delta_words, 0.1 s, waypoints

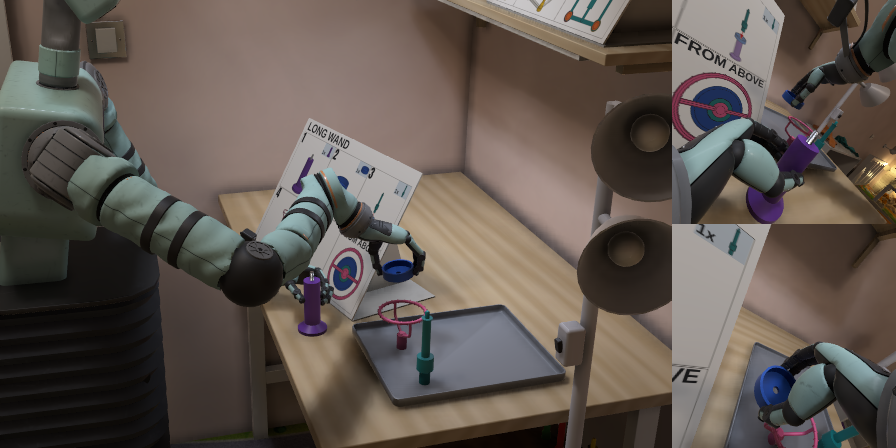R 107 688 1425, 18 97 18, 98 -16 -12, 49, tips 13 9 105, 18 71 105, 3 71 105. L -44 750 1436, 23 17 -96, -97 0 -23, 23, tips 13 -21 104, 18 -55 105, 2 -56 105. Base. Camera 1555, 0 39 92, 100 0 0

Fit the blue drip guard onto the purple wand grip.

R left 49 up 12 away 7 cw 1 tipleft 2 close 14t500511499i499494500m500496500 L down 4 tipaway 0 close 15t504456474i499531484m501518492 B500499500
